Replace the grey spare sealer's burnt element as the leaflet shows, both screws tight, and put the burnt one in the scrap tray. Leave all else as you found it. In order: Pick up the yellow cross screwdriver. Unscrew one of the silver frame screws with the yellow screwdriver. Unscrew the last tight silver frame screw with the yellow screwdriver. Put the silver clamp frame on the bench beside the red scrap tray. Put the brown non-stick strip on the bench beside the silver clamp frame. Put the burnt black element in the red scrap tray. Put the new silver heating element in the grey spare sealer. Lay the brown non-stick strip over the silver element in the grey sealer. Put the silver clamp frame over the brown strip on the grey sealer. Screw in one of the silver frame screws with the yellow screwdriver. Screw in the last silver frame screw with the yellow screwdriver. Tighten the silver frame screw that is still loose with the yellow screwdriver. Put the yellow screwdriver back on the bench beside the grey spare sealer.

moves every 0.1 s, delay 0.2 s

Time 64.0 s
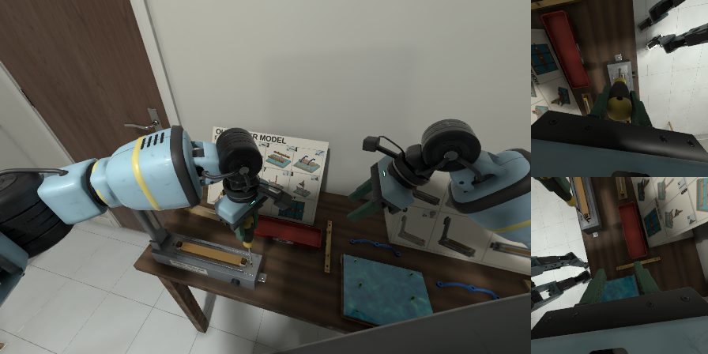C541 R553594331456588515532500595051e629581277 L492605323500600500456500410033e420555296 E490541

L499503499499444500500
L499503499499444500500
L500503499499444501500
L500503499499443501500
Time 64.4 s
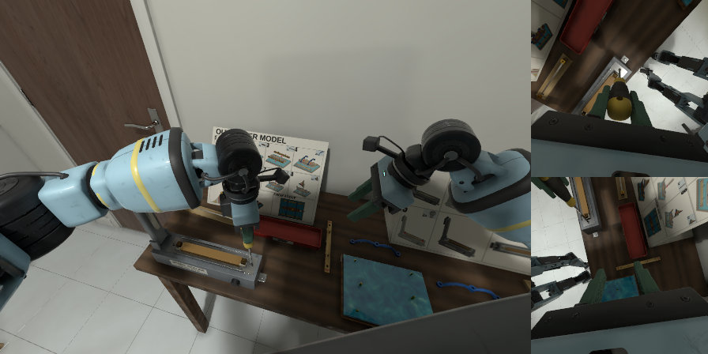C541 R553594331456588515532500595051e629580277 L492605322501600500537500407033e419556295 E490541

L500503499499443501500
L500503499499444501500
L501503499499444501500
L501503499499444501500
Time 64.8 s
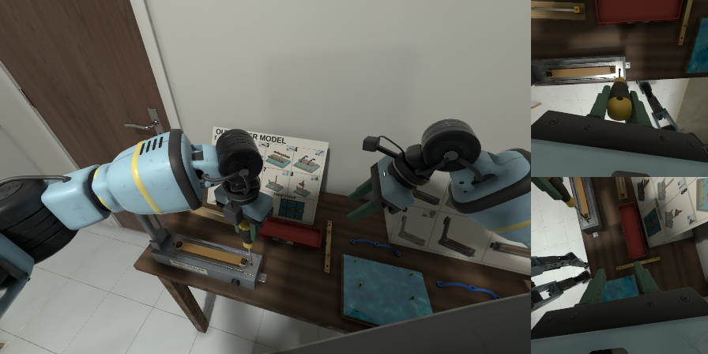C541 R553594331456588515532500595051e629581277 L493605322500600500594500465033e420558295 E490541

L501503499499444501500
L501503500499443500500
L500503500499444500500
L501503501499444500500
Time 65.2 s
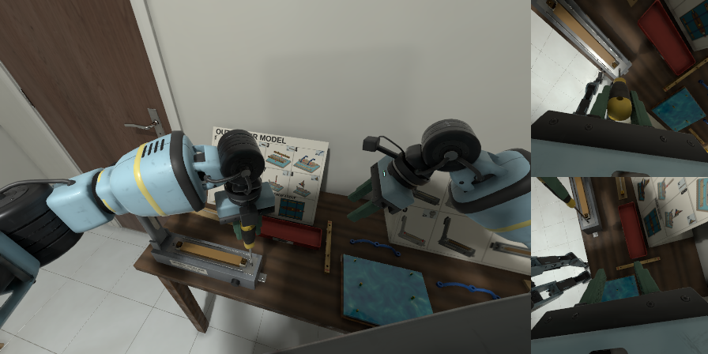C541 R553594331456588515532500595051e629580277 L493605322500600500589500546033e421560295 E490541

L501503501499448500500
L500503501499467500500
L500503500
L500503500500497500500
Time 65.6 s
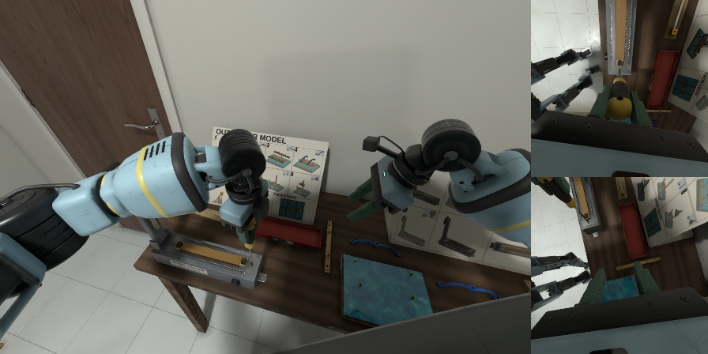C541 R553594331456588515532500595051e629580277 L494605322500600500539500592033e421562295 E490541

hold
hold
L500499500500503500500
L500495500500509500500
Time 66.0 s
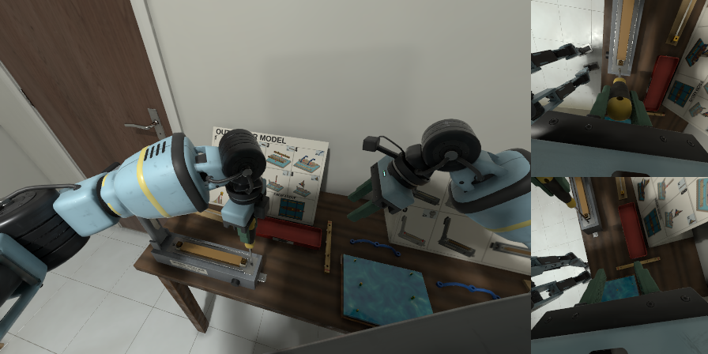C541 R553594331456588515532500595051e629580277 L494605322500600500537500593033e422562295 E490541

L499496499500526500500
L499499499500544499500
L499501499500552499500
L498500500501554500500
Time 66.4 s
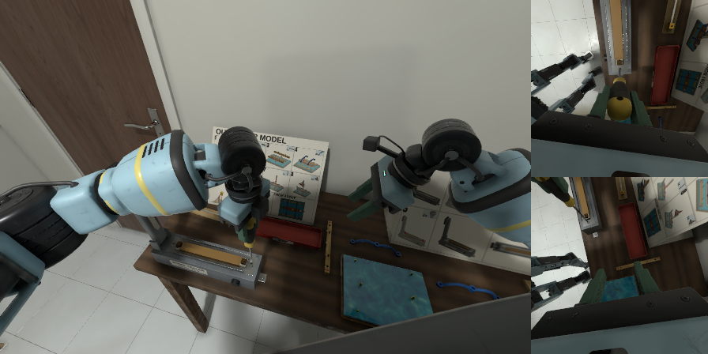C541 R553594331456588515532500595051e629580277 L494604321500600500570500572033e421560295 E490541

L498500500501555500500
L499500500500555500500
L499500500500554499500
L499499500501555499500
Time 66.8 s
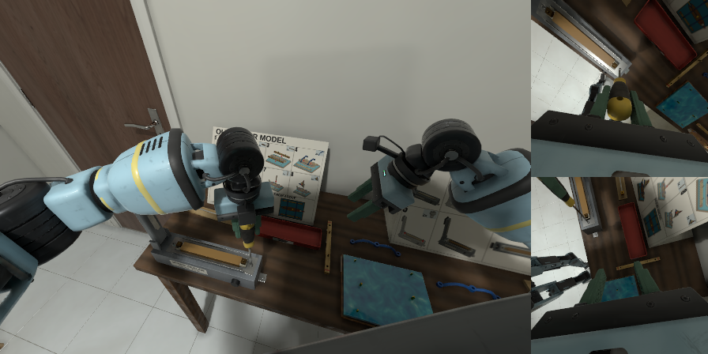C541 R553594331456588515532500595051e629580277 L493604321500600500600500498033e420558295 E490541

L499500501501555499500
L499500501500554500500
L499500501500554500500
L500500501501554499500
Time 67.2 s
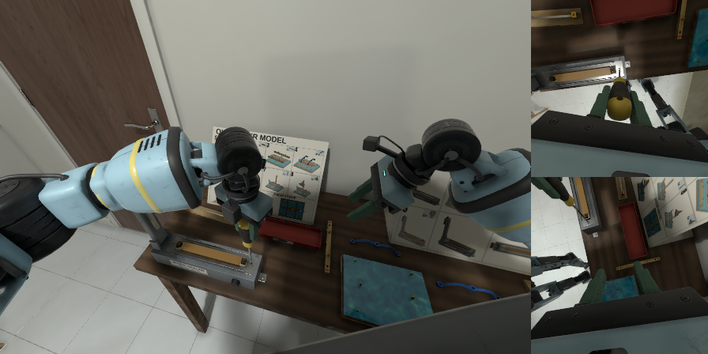C541 R553594331456588515532500595051e629580277 L492604322500600500566500425033e420556295 E490541

L499500502501554499500
L500500502501554500500
L500500501500554500500
L501500501500555500500
